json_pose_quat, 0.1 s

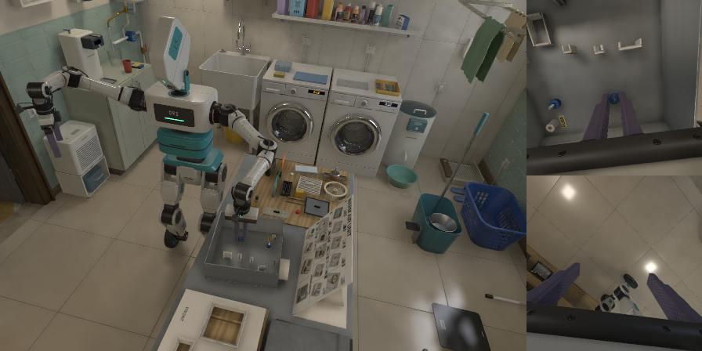R 450 -410 269, 0 0 -100, -82 -58 0, 128. L 544 449 37, 0 0 -100, 9 -100 0, 18. Base. Camera 1453 669 1105, -78 -13 -61, -21 98 7
{"right": {"position": [0.450, -0.410, 0.269], "rotation": [0.002, 0.888, -0.459, 0.002], "gripper": 0.128}, "left": {"position": [0.544, 0.449, 0.037], "rotation": [0.001, 0.999, 0.044, 0.002], "gripper": 0.018}, "base": [0.000, 0.000, 0.000]}

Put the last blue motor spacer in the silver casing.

{"left": {"position": [0.544, 0.449, 0.031], "gripper": 0.000}}
